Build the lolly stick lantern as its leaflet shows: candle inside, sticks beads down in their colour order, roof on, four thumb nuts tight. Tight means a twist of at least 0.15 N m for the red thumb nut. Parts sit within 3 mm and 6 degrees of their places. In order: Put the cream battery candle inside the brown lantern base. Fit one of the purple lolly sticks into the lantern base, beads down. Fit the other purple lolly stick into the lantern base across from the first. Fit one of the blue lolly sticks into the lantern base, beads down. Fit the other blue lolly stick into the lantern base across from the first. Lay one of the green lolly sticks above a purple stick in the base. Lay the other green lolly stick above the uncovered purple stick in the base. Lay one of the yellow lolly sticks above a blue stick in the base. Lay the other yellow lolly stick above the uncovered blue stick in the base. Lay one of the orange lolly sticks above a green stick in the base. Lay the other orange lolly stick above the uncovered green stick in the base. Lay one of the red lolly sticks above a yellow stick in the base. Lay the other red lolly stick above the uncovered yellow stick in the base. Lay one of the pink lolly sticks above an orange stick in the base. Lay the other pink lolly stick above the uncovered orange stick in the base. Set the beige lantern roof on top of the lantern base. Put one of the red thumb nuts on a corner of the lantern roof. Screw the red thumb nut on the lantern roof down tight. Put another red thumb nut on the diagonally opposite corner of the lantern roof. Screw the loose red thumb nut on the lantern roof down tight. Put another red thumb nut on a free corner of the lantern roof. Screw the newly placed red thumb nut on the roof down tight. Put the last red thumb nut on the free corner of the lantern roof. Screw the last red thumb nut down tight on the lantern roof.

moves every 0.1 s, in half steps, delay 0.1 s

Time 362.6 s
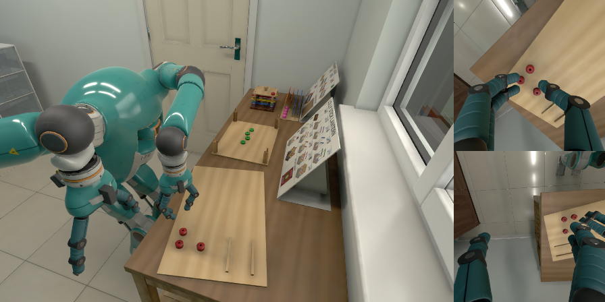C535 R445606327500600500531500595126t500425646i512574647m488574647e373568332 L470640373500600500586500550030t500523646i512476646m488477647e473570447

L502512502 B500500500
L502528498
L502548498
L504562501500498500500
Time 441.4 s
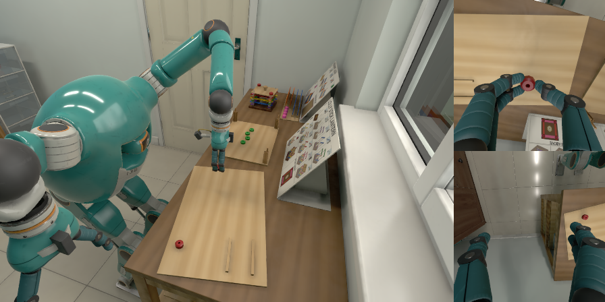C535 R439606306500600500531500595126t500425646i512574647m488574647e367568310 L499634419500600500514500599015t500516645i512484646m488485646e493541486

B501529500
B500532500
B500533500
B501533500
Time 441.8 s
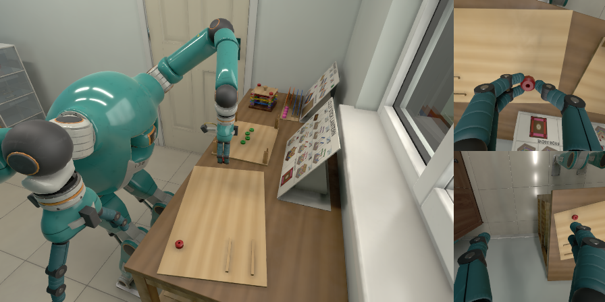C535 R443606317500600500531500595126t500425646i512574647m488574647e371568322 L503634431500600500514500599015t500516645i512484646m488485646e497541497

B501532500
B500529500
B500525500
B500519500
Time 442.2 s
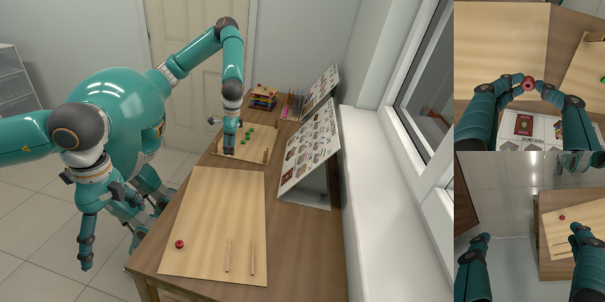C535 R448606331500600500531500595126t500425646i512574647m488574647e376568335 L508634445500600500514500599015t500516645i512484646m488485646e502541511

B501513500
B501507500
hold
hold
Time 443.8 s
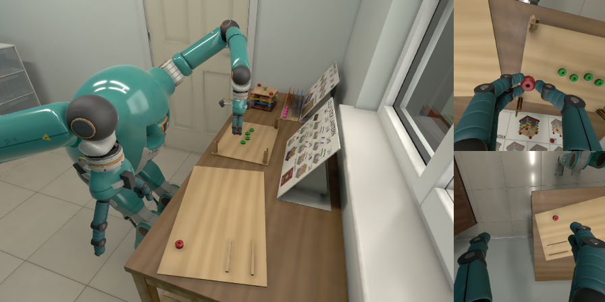C535 R450606337500600500531500595126t500425646i512574647m488574647e378568341 L517634482500600499517501599015t500516645i512484646m488485646e505550552

L523500604502490500500e463546599
L525500605502490500500
L523502604502488500500
L523502604500486500500
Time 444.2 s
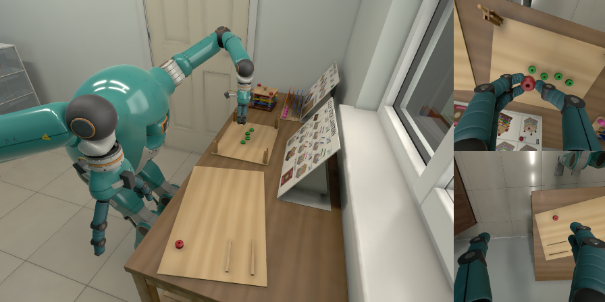C535 R450606337500600500531500595126t500425646i512574647m488574647e378568341 L522633505500600500510500600015t500516645i512484646m488485646e496559574

L523500604500482500500
L522500606502474500500
L523500604502468498500
L523500602502466500500
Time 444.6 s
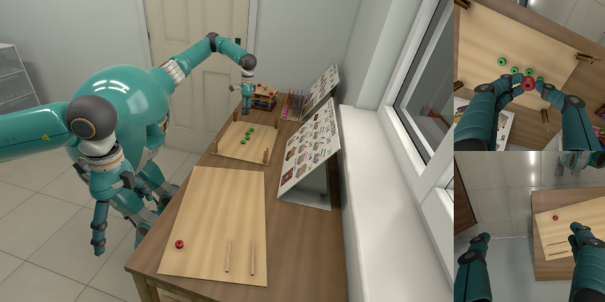C535 R450606337500600500531500595126t500425646i512574647m488574647e378568341 L527634529500600499495501600015t500516645i512484646m488485646e483568589

L523500604502464500500
L525500605502462500500
L525500605500460500500
L523500604500460498500e468520516
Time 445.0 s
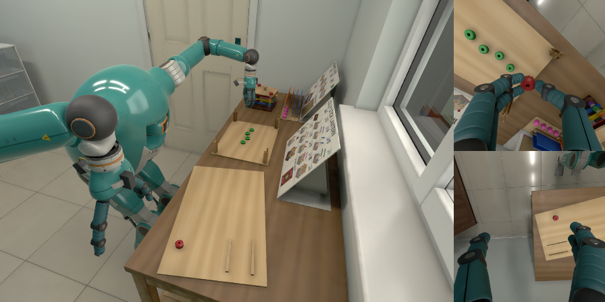C535 R450606337500600500531500595126t500425646i512574647m488574647e378568341 L531634549500600500471500596015t500516645i512484646m488485646e473574597

L523500604502460498500e473516513
L523500604502460500500e486514508
L523500602500460500500
L523500602500460500500
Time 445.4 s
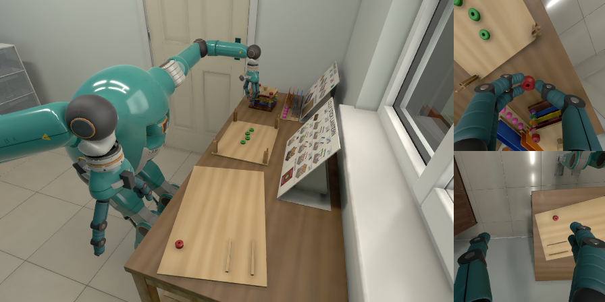C535 R450606337500600500531500595126t500425646i512574647m488574647e378568341 L537634575500600500440500580015t500516645i512484646m488485646e467578600

L523500604502458500500
L525500605502456500500
L525500605502456498500
L523500602502454498500
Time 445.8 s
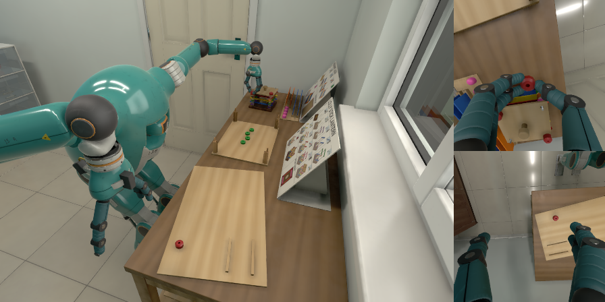C535 R450606337500600500531500595126t500425646i512574647m488574647e378568341 L542634598499600499418500557015t500516645i512484646m488485646e468577599

L520502596502454500500
L517504570500468500500
L512504543502482498500
L506502520
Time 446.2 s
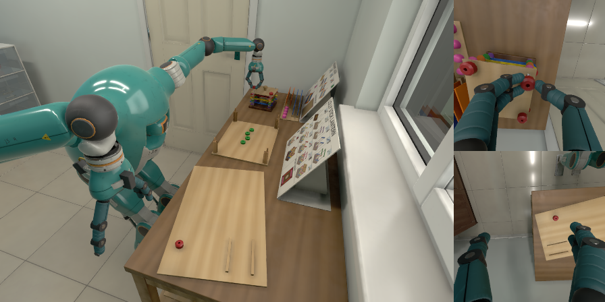C535 R450606337500600500531500595126t500425646i512574647m488574647e378568341 L547634618499600499404500529015t500516645i512484646m488485646e476574595

hold
hold
hold
hold
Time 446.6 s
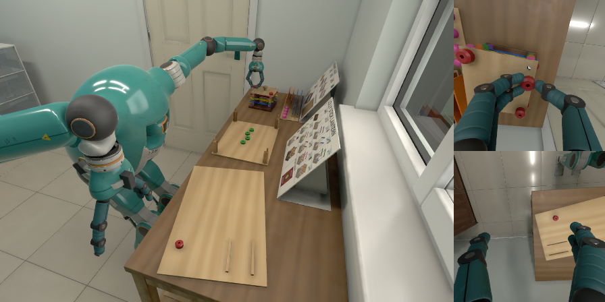C535 R450606337500600500531500595126t500425646i512574647m488574647e378568341 L547634621500600500403500526015t500516645i512484646m488485646e477574595

hold
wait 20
Le503492496
hold
hold
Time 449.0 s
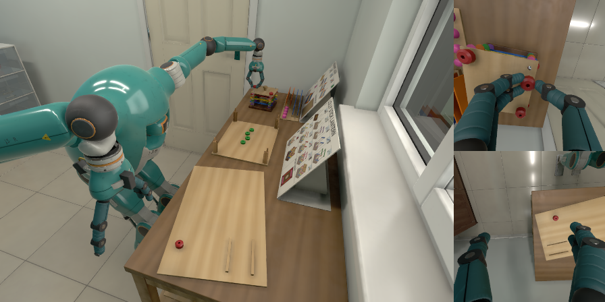C535 R450606337500600500531500595126t500425646i512574647m488574647e378568341 L548634621500600501403500526015t500516645i512484646m488485646e477574595

hold
Le500500498
Le502498498
L500500500e500498498
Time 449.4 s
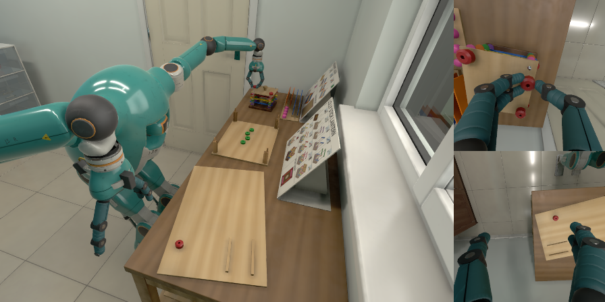C535 R450606337500600500531500595126t500425646i512574647m488574647e378568341 L548634621500600500403500526015t500516645i512484646m488485646e477573595

Le500498498
Le500500500
Le500500498
Le500500500
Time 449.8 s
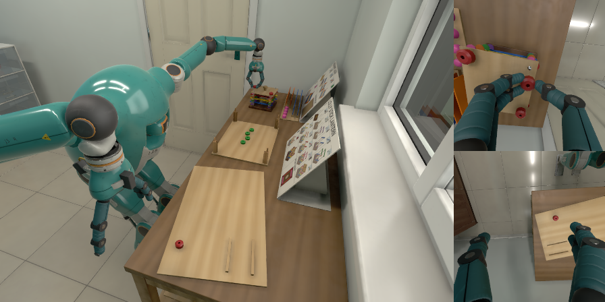C535 R450606337500600500531500595126t500425646i512574647m488574647e378568341 L548634621500600501403500526015t500516645i512484646m488485646e478573594

Le504486489
hold
Le511480484
L502504488498494502500
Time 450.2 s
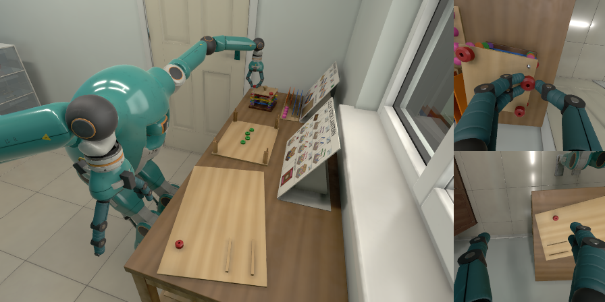C535 R450606337500600500531500595126t500425646i512574647m488574647e378568341 L547634622500600501403500525015t500516645i512484646m488485646e477573594

L502506478498486502500
L501508472498480502500
L502508470498474502500
L501508472498472502500
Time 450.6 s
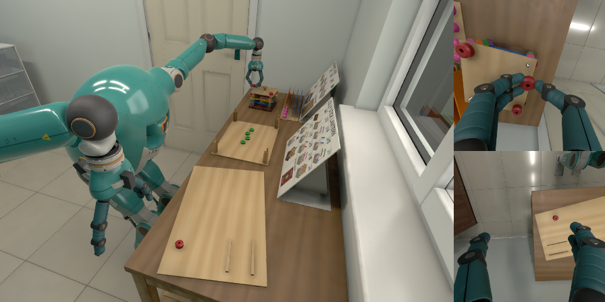C535 R450606337500600500531500595126t500425646i512574647m488574647e378568341 L546634621500600500402500519015t500516645i512484646m488485646e477569592

L497504483500478500500
L496500491500480500500
L496500491500480500500
L495504493500486500500
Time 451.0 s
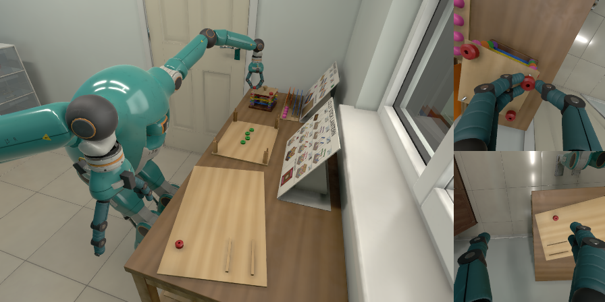C535 R450606337500600500531500595126t500425646i512574647m488574647e378568341 L546634617500600500400500501015t500516645i512484646m488485646e478563589

L498502498500492500500
L500506498
L500512500
L500514500
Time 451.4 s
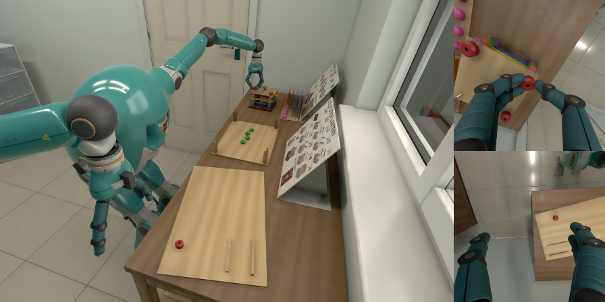C535 R450606337500600500531500595126t500425646i512574647m488574647e378568341 L546635616500600500400500493015t500516645i512484646m488485646e478562588

L500514500
L500510500
hold
Lm500505498
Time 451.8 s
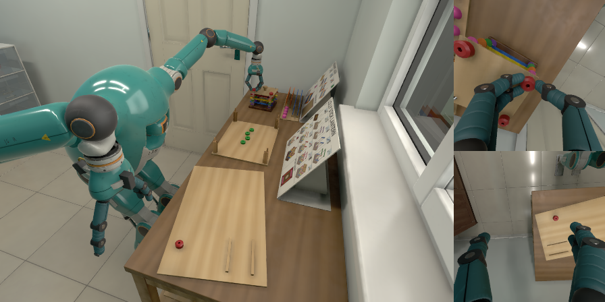C535 R450606337500600500531500595126t500425646i512574647m488574647e378568341 L546638616500600500400500493015t500516645i512484646m488485646e478563589

hold
hold
hold
L500498500500546500500
L500500502500594500500
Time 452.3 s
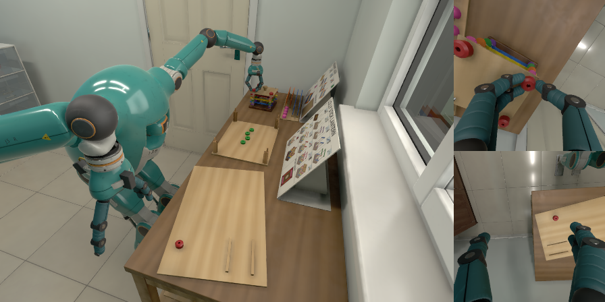C535 R450606337500600500531500595126t500425646i512574647m488574647e378568341 L546638616500600500400500493015t500517645i512485646m488485646e478563589

L500500502500610500500
L500500502502610498500
L500500502502610498500
L500498502502612500500
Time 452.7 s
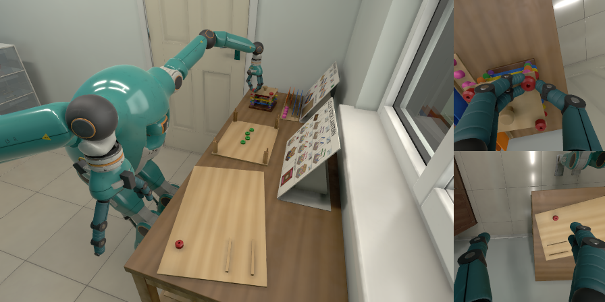C535 R450606337500600500531500595126t500425646i512574647m488574647e378568341 L546638616501600500430500572015t500517645i512485646m488485646e477564590

L500500502500612500500
L500500502500610500500
L500500502502610500500
L502500502502612498500
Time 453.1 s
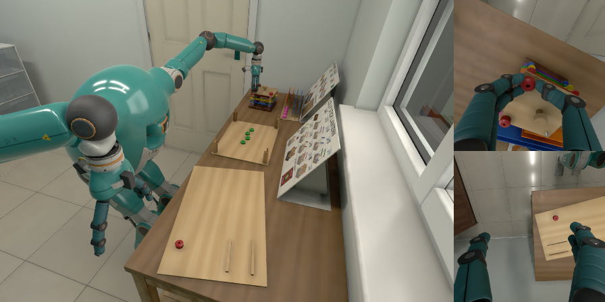C535 R450606337500600500531500595126t500425646i512574647m488574647e378568341 L546638616500600499507501600015t500517645i512485646m488485646e477566592

L502500500500612498500
L502500500500610500500
L502500500502610500500
L502500500502610498500
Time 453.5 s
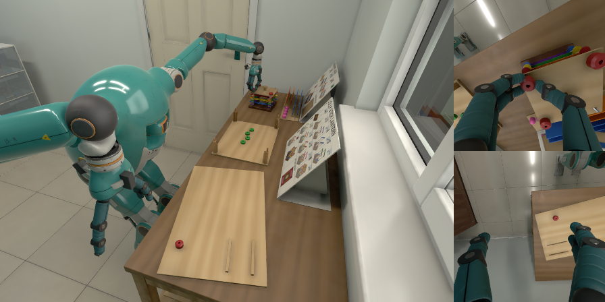C535 R450606337500600500531500595126t500425646i512574647m488574647e378568341 L546638616499600500579501561015t500517645i512485646m488485646e477568592

L502500500500612498500
L502500498500612498500t500493498
L502500498500610498500
L502500498500610498500
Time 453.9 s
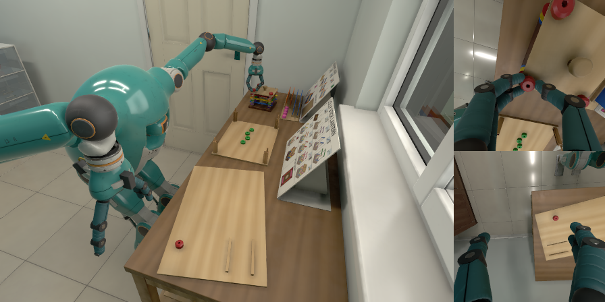C535 R450606337500600500531500595126t500425646i512574647m488574647e378568341 L546638616500600500598500481014t500516645i512484646m488485646e477568593

L502500498500610500500
L502500498500612498500
L500500498500612498500t500495498i500504499m500504499
L500500498500610498500
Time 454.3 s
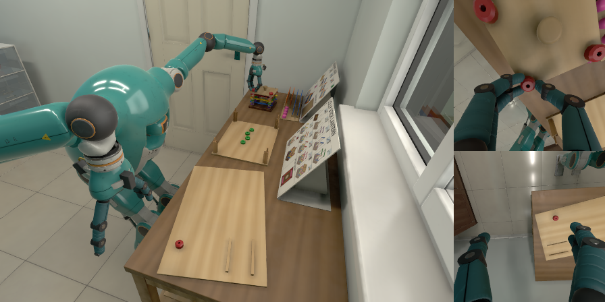C535 R450606337500600500531500595126t500425646i512574647m488574647e378568341 L546638616500600500551500414015t500516645i512485646m488485646e476568593

L500500498500610498500
L500500498500612498500t500495498
L500500500500612500500
L500500500500610500500m500503499
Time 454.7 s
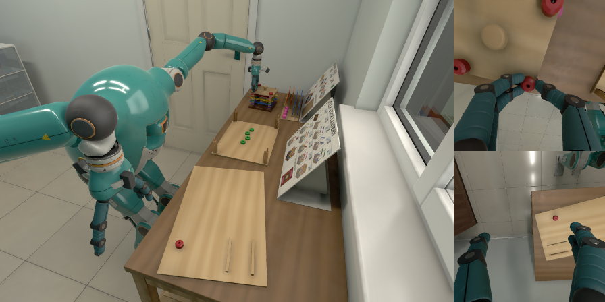C535 R450606337500600500531500595126t500425646i512574647m488574647e378568341 L546638615500600500470500405015t500517645i512484646m488485646e476567593

L500500500500610498500
L500500498500604498500t500496498i500502499m500502499
L500500498500564500500t500499500i500501500m500501500
L500500500500522500500t500501500i500499500m500499500
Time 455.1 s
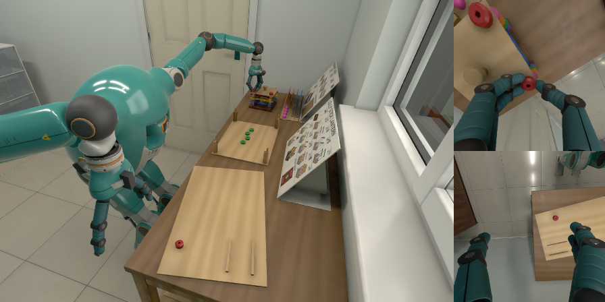C535 R450606337500600500531500595126t500425646i512574647m488574647e378568341 L546638615500600500412500452015t500517645i512484646m488485646e476567593

L500500500500504500500t500502500i500498500m500498500
Lt500503500i500496500m500496500
Lt500504500i500496500m500496500
Lt500503500
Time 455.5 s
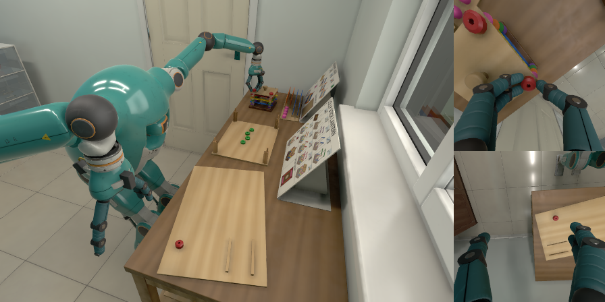C535 R450606337500600500531500595126t500425646i512574647m488574647e378568341 L546638615500600500410500457021t500520645i512482646m488482646e476567593

Li500498500m500497500
Lt500501500i500498500
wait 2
L500500498500454500500
L502498498500406502500
L502498498500392502500
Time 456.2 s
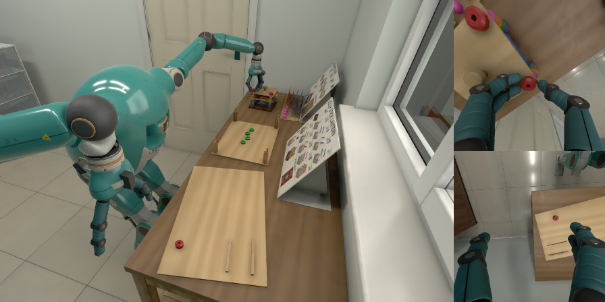C535 R450606337500600500531500595126t500425646i512574647m488574647e378568341 L546638615500600500412500452027t500522645i512479646m488479646e476567593

L502502500500390500500
L502500500500390500500
L502498500498390500500
L502500500498390500500
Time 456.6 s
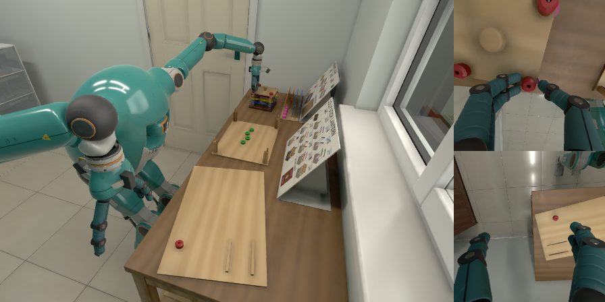C535 R450606337500600500531500595126t500425646i512574647m488574647e378568341 L546638615500600500485500401027t500523645i512478646m488479646e476568593

L502500500500388500500
L502500502500390502500
L500498502500390502500e499508504
L500500502500390500500
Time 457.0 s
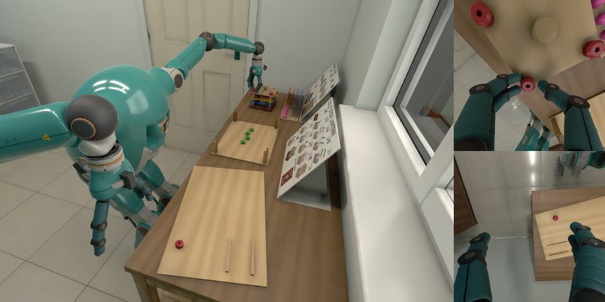C535 R450606337500600500531500595126t500425646i512574647m488574647e378568341 L547638615500600500564500423027t500523645i512478646m488479646e477568593

L500500500500390500500
L500500502500390502500
L500500502500390500500
L500500502500390500500
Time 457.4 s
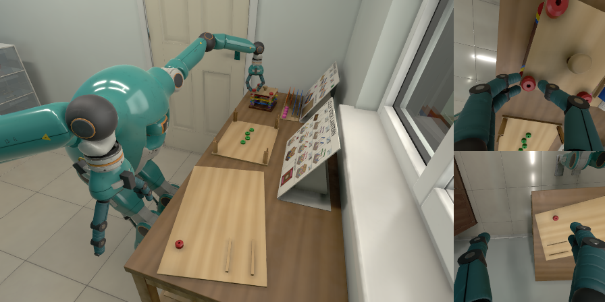C535 R450606337500600500531500595126t500425646i512574647m488574647e378568341 L547638616500600500599500485027t500523645i512478646m488479646e477568593

L500498502498390500500
L498500502498388500500
L498500500500390502500
L498500500500390502500
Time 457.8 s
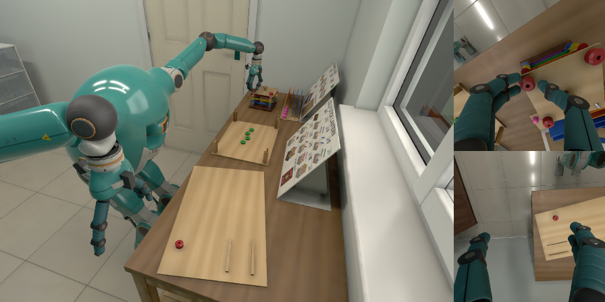C535 R450606337500600500531500595126t500425646i512574647m488574647e378568341 L547638616500600500577500564027t500523645i512478646m488479646e476567592

L498500500500390500500
L498500500498390500500
L498500500498390500500
L498500500500390502500
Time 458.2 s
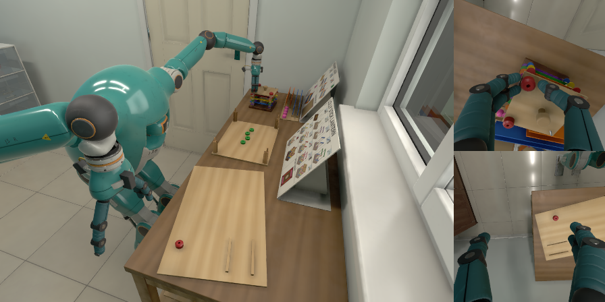C535 R450606337500600500531500595126t500425646i512574647m488574647e378568341 L546638616500600500504500600027t500523645i512478646m488479646e477566591

L498500498500390502500
L500500498498390500500e500496498
L500498498498390500500t500496500i500503500m500503500
L500500498500390500500t500495500i500504500m500504500
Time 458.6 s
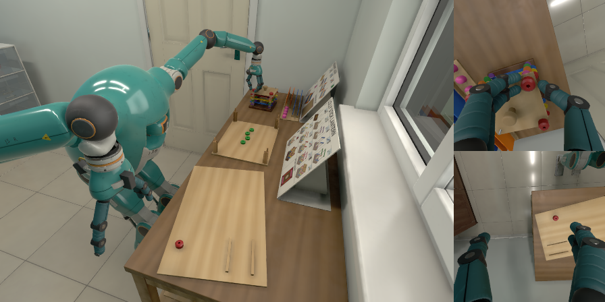C535 R450606337500600500531500595126t500425646i512574647m488574647e378568341 L546638616500600500428500570027t500523645i512478646m488479646e477564590

L500500498500398500500t500495500
L500500498500436500500t500497500i500504500m500504500
L500500500500484500500t500497499i500501500m500501500
L500500500500544500500t500492496i500505498m500505498
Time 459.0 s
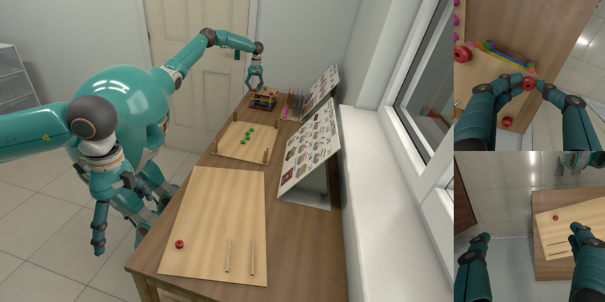C535 R450606337500600500531500595126t500425646i512574647m488574647e378568341 L546638616500600500400500500019t500518646i512482646m488482646e478562589

L500502502500590500500t500486494i500509497m500509497
L500502502500608500500
L502500500500610500500m500509497
L502500500500610500500
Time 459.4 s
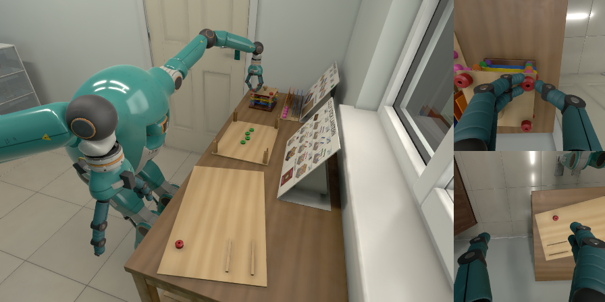C535 R450606337500600500531500595126t500425646i512574647m488574647e378568341 L546638616500600500413500550014t500515644i512485645m488484646e477564590

L502500500500612498500i500507498
L500500500500610498500
L500500500502610500500t500489496
L502500500502612500500
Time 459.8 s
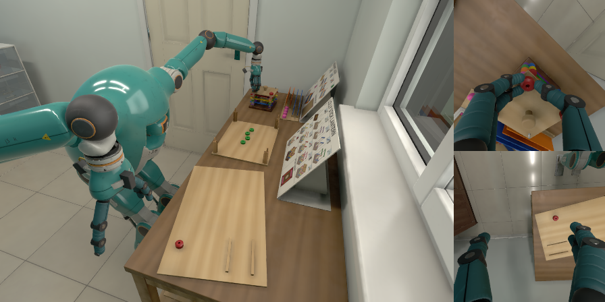C535 R450606337500600500531500595126t500425646i512574647m488574647e378568341 L546638616500600499479501598014t500516644i512485645m488484646e477565591

L502500500500612500500i500506498
L500500500500610498500t500490496m500508497
L500500500502610498500t500490497m500507498
L500500500502612500500t500491497i500505498
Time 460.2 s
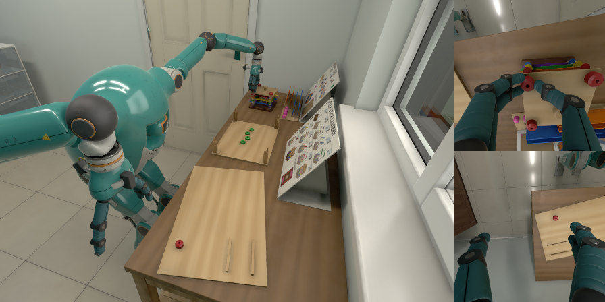C535 R450606337500600500531500595126t500425646i512574647m488574647e378568341 L546638616500600499550501587014t500516644i512485646m488484646e477567592

L500500498500612500500
L500502498500612500500
L500502500502610498500t500492497i500504499m500506498
L500500500502610498500m500505498
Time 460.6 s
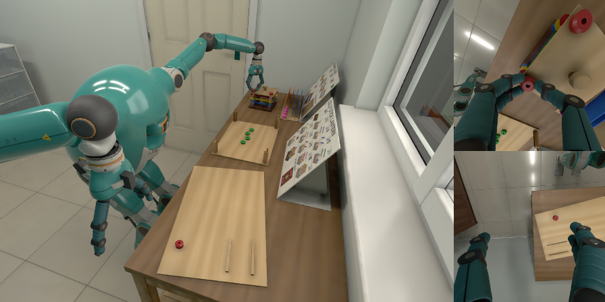C535 R450606337500600500531500595126t500425646i512574647m488574647e378568341 L547638616500600500600500509014t500516645i512485645m488484646e477568593

L500502500500612500500t500493497i500503499
L500502500500610500500
L498502500500610498500
L498502500500612498500
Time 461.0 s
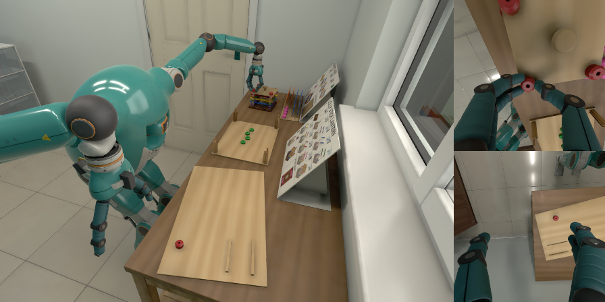C535 R450606337500600500531500595126t500425646i512574647m488574647e378568341 L547638615500600500574500432014t500516645i512485646m488484646e477568593

L500500500502612500500t500491497i500504499m500506498
L500502500502610500500
L498502502500610498500i500505498m500507498
L498500502500612498500
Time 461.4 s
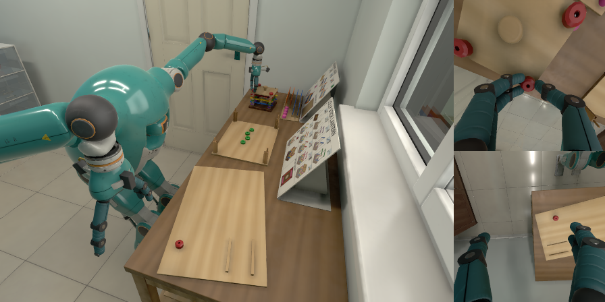C535 R450606337500600500531500595126t500425646i512574647m488574647e378568341 L546638615499600500499500400014t500516645i512485646m488484646e476568593

L500502502500612500500
L500502502500610500500
L500502502500602498500t500493498i500503499m500504499
L500500502500564498500t500498500i500501500m500501500
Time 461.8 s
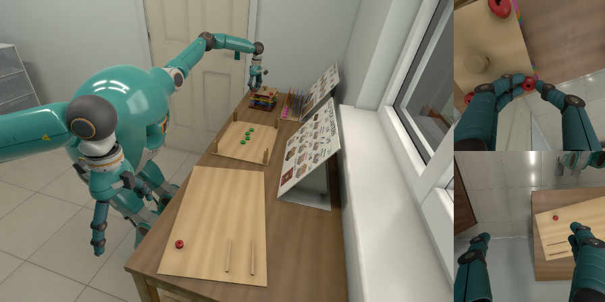C535 R450606337500600500531500595126t500425646i512574647m488574647e378568341 L546638615500600500431500427014t500516645i512485645m488485646e476568593

L500500500500524500500t500501500i500499500m500499500
Lt500502500i500498500m500498500
Lt500503500i500497500m500496500
Lt500503500i500497500
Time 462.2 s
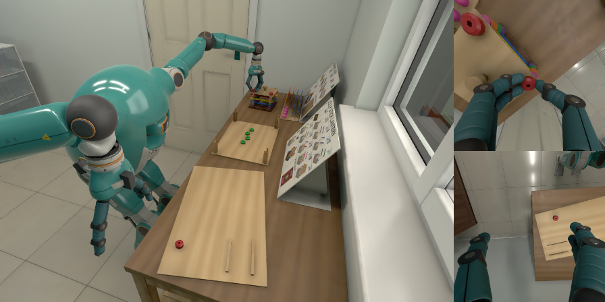C535 R450606337500600500531500595126t500425646i512574647m488574647e378568341 L546638615500600500409500459017t500517645i512484646m488483646e476567593

Li500497500
Lt500503500
Li500498501m500498500
Li500498501
Lt500501500
Li500499500
hold
L500500500500492500500i500499500
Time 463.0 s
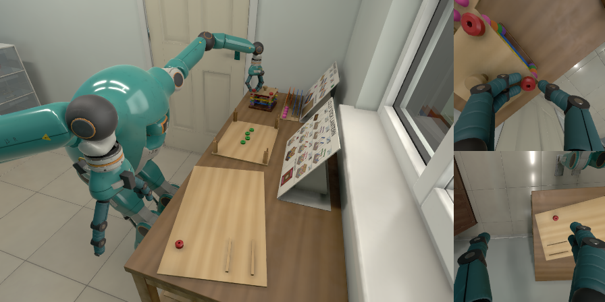C535 R450606337500600500531500595126t500425646i512574647m488574647e378568341 L546638615500600500409500459027t500523645i512479646m488478646e476567593

L502500500500452500500
L502500500500412500500
L502500500500394502500
L502498500500390502500
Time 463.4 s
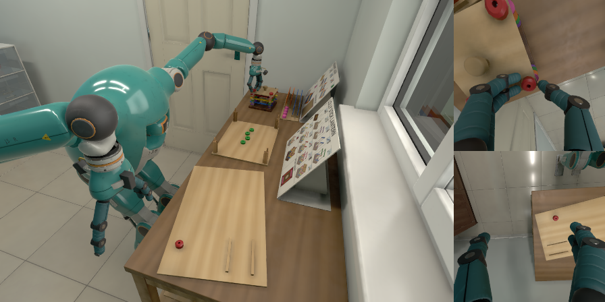C535 R450606337500600500531500595126t500425646i512574647m488574647e378568341 L546638615500600500436500424027t500523645i512478646m488478646e476567593

L502500498500388500500
L502500500500388500500
L502500500498390500500
L502500502500388500500
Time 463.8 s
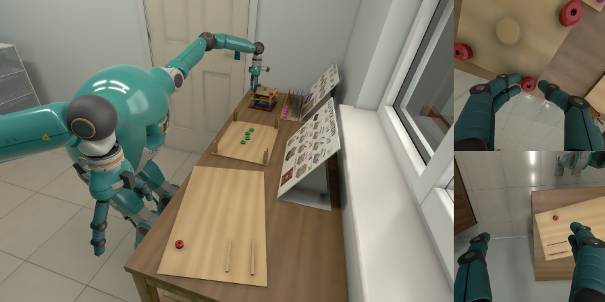C535 R450606337500600500531500595126t500425646i512574647m488574647e378568341 L546638615500600500515500401027t500523645i512478646m488478646e476568593

L502498502500390500500e499506504
L500500502500390500500
L502502500500390500500
L500500502500388502500
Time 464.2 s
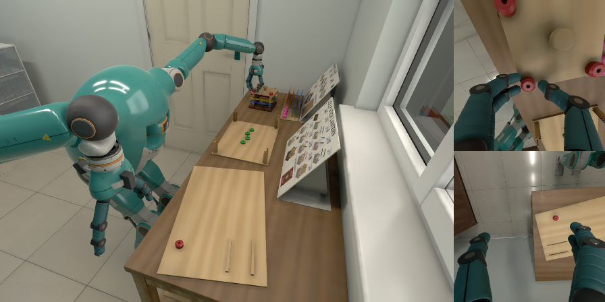C535 R450606337500600500531500595126t500425646i512574647m488574647e378569341 L547638616500600500577500436027t500523645i512478646m488478646e476568593

L500500502498388500500
L500500502498388500500
L498500502500390502500
L498500502500390502500
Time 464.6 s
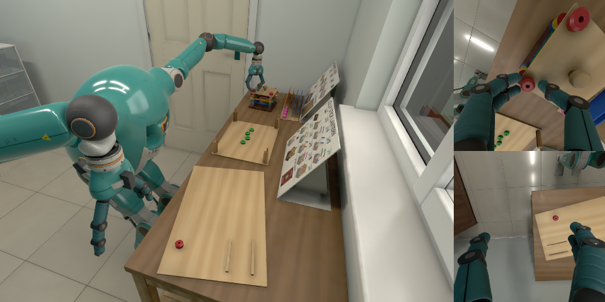C535 R450606337500600500531500595126t500425646i512574647m488574647e378569341 L547638616500600500599500516027t500523645i512478646m488478646e476568593

L500500500500390500500
L500500500500388500500
L498500500500390500500
L498500500498390500500
